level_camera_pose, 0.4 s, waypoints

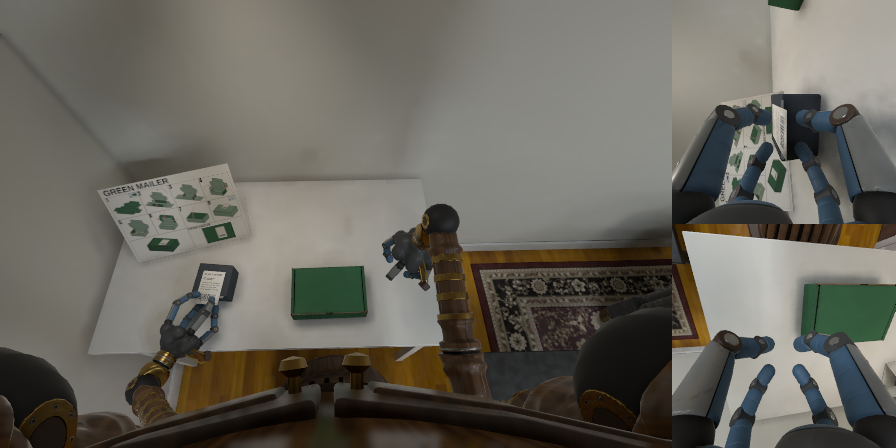R 193 933 364, -17 99 -1, -73 -12 67, 45, tips 0 -32 179, 32 0 179, 0 32 179, -33 0 179. L -428 1062 284, 33 25 91, 65 63 -42, 55, tips 0 37 179, 37 0 179, 0 -37 179, -37 0 179. Base. Camera 1140, 0 88 48, 100 0 0
R548733341483599499427488567045t500500500i500500500m500500500r500500500 L393765321533525591565563458055t500500500i500500500m500500500r500500500 B500500500

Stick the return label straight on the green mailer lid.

R548733341483599500427488567045t500500501i500500499 L393765321533525591565563458034t500486502i490500501m500510501r510500501
